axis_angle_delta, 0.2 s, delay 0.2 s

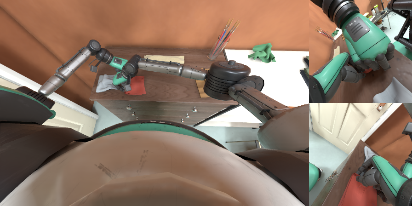R 359 216 186, 1 -5 -100, -3 100 -5, 1, tips 13 36 125, 21 52 126, 4 52 126, -13 47 122, -28 49 109. L 447 218 186, -1 -7 -100, -2 100 -7, 0, tips 15 -36 126, 22 -51 126, 4 -52 124, -13 -47 121, -27 -49 109. Base. Head 6 66. Camera 72 6 721, 38 4 -92, 10 -99 0

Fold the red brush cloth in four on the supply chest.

right position: -0.1 1.2 -0.9; rotation: 0.74 -0.53 -0.41 0.1; gripper: 0.0; thumb: 0.3 1.5 -0.5; index: 0.0 -0.6 -0.2; middle: 0.0 -0.4 -0.2; ring: 0.0 0.0 0.0; little: 0.0 0.1 0.0
left position: -0.1 1.1 -0.9; gripper: 0.0; thumb: 0.0 -1.6 -0.5; index: -0.1 0.5 -0.2; middle: 0.0 0.1 -0.1; ring: 0.0 0.0 0.0; little: 0.0 -0.1 0.0
base: 0.0 0.0 0.0
